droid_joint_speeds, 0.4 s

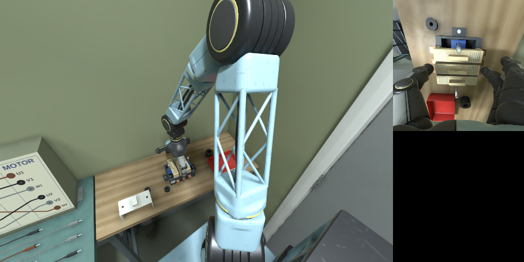R joints 42 20 33 132 -20 32 18, 511 -99 938, 1 0 -100, 98 -20 0, 113, tips 0 -71 176, 30 101 173, 0 65 179, -30 100 173. Torso joints 488. Camera 8 153 1647, 61 -44 -66, -59 -81 0

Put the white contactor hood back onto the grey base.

[0.10, -0.11, 0.18, 0.01, 0.08, 0.11, -0.22, 0.20, 0.000, 0.006, -0.001, 0.000, 0.032, -0.025, 0.000, -0.002, -0.002, 0.000, 0.032, -0.025, 0.001]
